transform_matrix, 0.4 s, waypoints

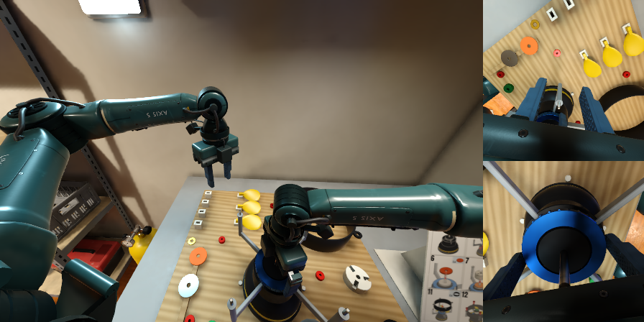R 333 20 147, 0 0 -100, -82 -58 0, 110. L 429 219 290, 0 0 -100, 88 -47 0, 46. Base. Camera 113 31 581, 79 30 -54, 35 -94 0
right matrix: 0.575 -0.818 -0.004 0.333 -0.818 -0.575 0.002 0.020 -0.004 0.002 -1.000 0.147; gripper: 0.110
left matrix: 0.471 0.882 0.000 0.429 0.882 -0.471 0.000 0.219 0.000 0.000 -1.000 0.290; gripper: 0.046
base: 0.000 0.000 0.000

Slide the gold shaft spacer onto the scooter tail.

right matrix: 0.990 -0.141 0.000 0.334 -0.141 -0.990 0.006 0.020 -0.001 -0.006 -1.000 0.151
left matrix: 0.471 0.882 0.001 0.429 0.882 -0.471 0.000 0.219 0.000 0.001 -1.000 0.289
